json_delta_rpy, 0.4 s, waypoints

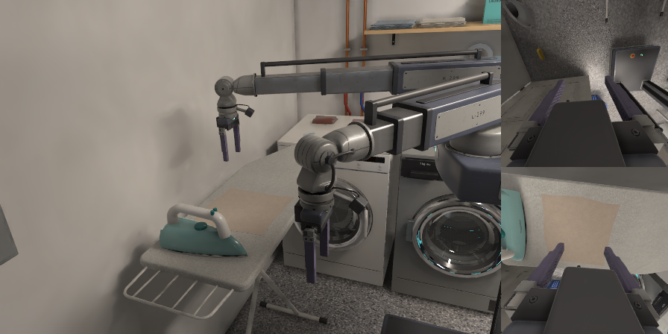R 800 67 1088, 0 0 -100, 0 -100 0, 80. L 335 574 1088, -1 0 -100, 0 -100 0, 80. Camera 137 1220 1596, 42 -82 -39, -90 -43 -8

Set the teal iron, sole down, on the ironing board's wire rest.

{"right": {"position": {"x": -0.3, "y": -0.1, "z": 0.1}, "rotation": {"roll": 0.1, "pitch": 0.0, "yaw": 0.0}}, "left": {"position": {"x": 145.6, "y": -78.1, "z": -0.3}, "rotation": {"roll": 0.1, "pitch": -0.4, "yaw": -0.5}}}
